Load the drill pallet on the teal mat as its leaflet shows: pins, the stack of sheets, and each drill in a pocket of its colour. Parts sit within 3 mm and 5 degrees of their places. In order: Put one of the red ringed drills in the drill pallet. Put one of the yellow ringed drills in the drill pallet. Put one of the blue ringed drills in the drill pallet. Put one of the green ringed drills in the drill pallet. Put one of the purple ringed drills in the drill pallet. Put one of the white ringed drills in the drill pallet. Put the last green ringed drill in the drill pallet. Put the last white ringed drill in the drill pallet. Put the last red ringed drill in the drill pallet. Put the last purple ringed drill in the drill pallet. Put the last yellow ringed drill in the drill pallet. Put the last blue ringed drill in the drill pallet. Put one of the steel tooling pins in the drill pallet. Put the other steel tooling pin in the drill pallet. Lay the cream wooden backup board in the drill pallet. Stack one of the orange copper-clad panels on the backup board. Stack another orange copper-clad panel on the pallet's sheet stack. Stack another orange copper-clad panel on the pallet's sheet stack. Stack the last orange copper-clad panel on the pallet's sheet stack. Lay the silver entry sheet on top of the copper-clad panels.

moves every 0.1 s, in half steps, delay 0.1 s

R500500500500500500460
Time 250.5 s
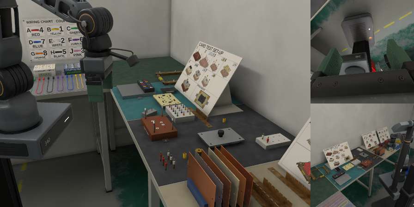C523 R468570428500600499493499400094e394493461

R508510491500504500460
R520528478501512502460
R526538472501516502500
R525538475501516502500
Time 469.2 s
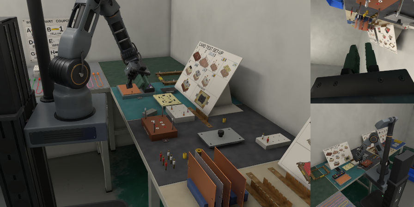C523 R493596517535546418578534553016e449502520

R517500463513534489500
R517500464515534489500
R517502464514536487500
R517502464510536486500
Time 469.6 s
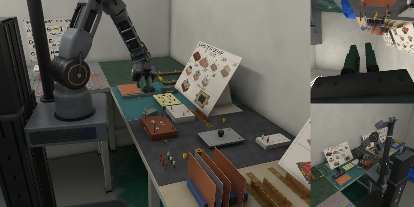C523 R497596509518552416591523534016e453501516

R517500464508534487500
R516500465507534485500
R516500467507534483500
R518500466507534483500
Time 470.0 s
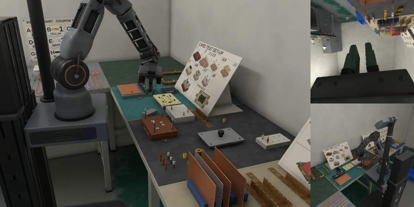C523 R501597501501557418599509507016e458502511

R517500464507534485500
R517500464507534485500
R516502467505536484500
R519502468505536484500
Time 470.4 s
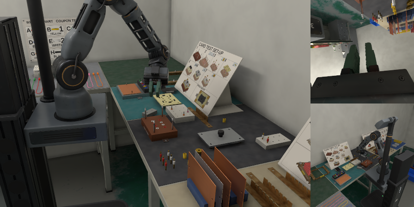C523 R505597493488562423598498483016e461502506

R514500474504526488500
R507500485504512492500
hold
R501500502500500500500
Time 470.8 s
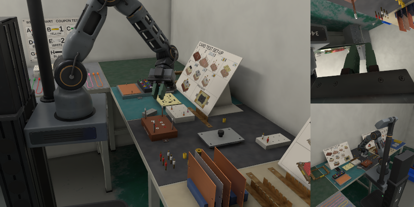C523 R507597489481566427594491467016e463502504

hold
R500500500
R502500493501508497500
R510500480503522490500
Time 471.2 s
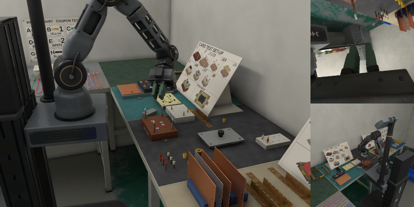C523 R507597489480565427594492467016e463502504

R517502469506532485500
R520502466507534483500
R520500466507534483500
R522500465505536484500
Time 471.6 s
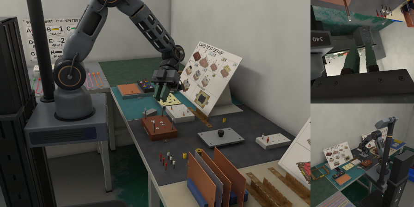C523 R510597484473570434585485449016e465503500

R521500463503536484500
R521502463501536483500
R521500463501534483500
R521500463501534483500
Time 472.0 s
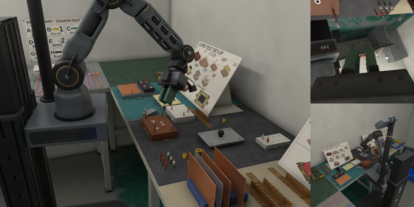C523 R515597476465576445564476427016e469504494

R522502465501534485500
R522502465501536485500
R524500464502536482500
R523500463502534482500
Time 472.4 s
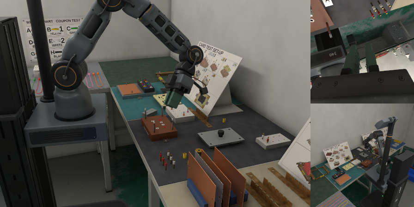C523 R519598469461580454543472414016e471506490

R523500463501534483500
R524502464501534483500
R525500462501536483500
R526500459501536483500
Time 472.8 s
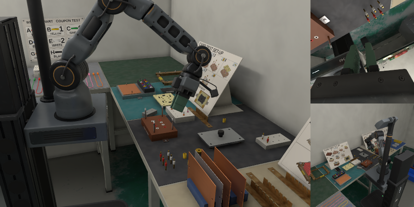C523 R524598461461585465517469406016e473507485

R528500459501536485500
R526502459501534485500
R526502459499534484500
R526500459499534484500
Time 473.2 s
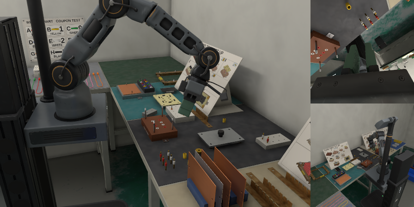C523 R530598453464590476488469406016e476510479

R528500459501536483500
R528500457501536483500
R528500457499536485500
R528500459499534485500
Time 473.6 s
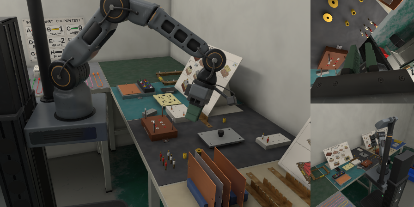C523 R535598444470594484461472412016e478513474

R529502456501534483500
R531500454501536483500
R531500454501536483500
R533500453502536482500
